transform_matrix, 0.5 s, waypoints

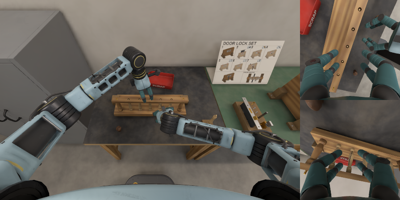R 459 -75 120, 62 0 -79, -22 96 -17, 35, tips 19 -26 131, 19 26 131, -19 26 131, -19 -26 131. L 517 20 221, 0 -17 -99, -95 -31 6, 54, tips 18 35 131, 19 -35 131, -19 -35 131, -19 35 131. Base. Head 0 55. Camera 126 -1 731, 57 0 -82, 0 -100 0
right matrix: -0.754 -0.223 0.617 0.459 -0.282 0.959 0.002 -0.075 -0.593 -0.172 -0.787 0.120; gripper: 0.035; thumb: 0.019 -0.026 0.131; index: 0.019 0.026 0.131; middle: -0.019 0.026 0.131; ring: -0.019 -0.026 0.131
left matrix: 0.315 -0.949 -0.005 0.517 -0.936 -0.309 -0.170 0.020 0.160 0.058 -0.985 0.221; gripper: 0.054; thumb: 0.018 0.035 0.131; index: 0.019 -0.035 0.131; middle: -0.019 -0.035 0.131; ring: -0.019 0.035 0.131
base: 0.000 0.000 0.000
head: -0.002 0.961

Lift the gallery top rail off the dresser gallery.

right matrix: -0.709 0.003 0.705 0.464 0.004 1.000 0.000 -0.062 -0.705 0.003 -0.709 0.101; thumb: 0.018 -0.025 0.131
left matrix: -0.004 -1.000 -0.001 0.530 -0.979 0.004 -0.204 -0.002 0.204 0.000 -0.979 0.193; thumb: 0.018 0.036 0.132; index: 0.019 -0.036 0.132; middle: -0.019 -0.036 0.131
head: 0.000 0.959
